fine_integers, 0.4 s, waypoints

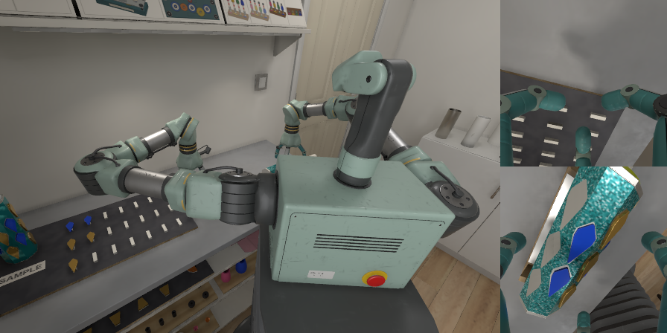R 574 23 117, -5 -4 -100, -77 -64 7, 138, tips 0 -77 146, 67 38 147, -66 38 147. L 361 416 117, 0 0 -100, -12 -99 0, 43, tips 0 29 132, 25 -15 133, -25 -15 132. Base. Camera -335 196 659, 84 0 -54, 3 -100 5
57441,2268,11657,27874,-13120,-456,13763,0,-7655,14646,6688,3833,14653,-6649,3848,14654,36077,41606,11714,-31363,1813,-40,4265,0,2925,13242,2545,-1489,13266,-2514,-1496,13234,0,0,0

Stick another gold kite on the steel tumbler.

57661,2140,7169,27868,-13120,-454,10287,0,-6238,14659,4880,2792,14672,-4879,2809,14672,29396,52432,10288,-31372,-1963,19,4270,0,2902,13219,2550,-1500,13258,-2522,-1502,13226,23,4,-2
